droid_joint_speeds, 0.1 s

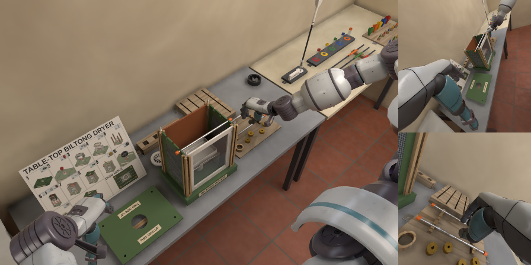R joints 82 56 -116 96 -2 -38 106, 710 -337 60, 27 0 -96, 96 0 27, 17, tips 21 39 153, 30 76 154, 6 77 154. L joints 55 104 -52 115 121 -53 -41, 458 519 427, 0 0 -100, -71 71 0, 119, tips 22 14 152, 30 -130 154, 6 -130 154. Torso joints 563. Base. Camera 11 572 1241, 50 -43 -75, -65 -76 0

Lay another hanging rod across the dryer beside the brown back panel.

[-0.09, -0.03, 0.03, -0.07, -0.08, 0.02, 0.06, 0.86, 0.000, 0.000, 0.000, 0.000, 0.000, 0.000, 0.000, 0.000, 0.000, 0.00, 0.00, 0.00, 0.00, 0.00, 0.00, 0.00, 0.00, 0.000, 0.000, 0.000, 0.000, 0.000, 0.000, 0.000, 0.000, 0.000, 0.000, 0.000, 0.000, 0.00]
